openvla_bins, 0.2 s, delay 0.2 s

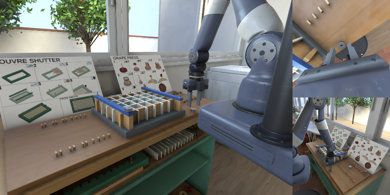R 231 29 794, -1 96 29, 94 -9 33, 40. Base. Camera 317, 2 -96 -29

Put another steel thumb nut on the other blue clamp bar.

128 128 128 128 128 128 93 128 128 128
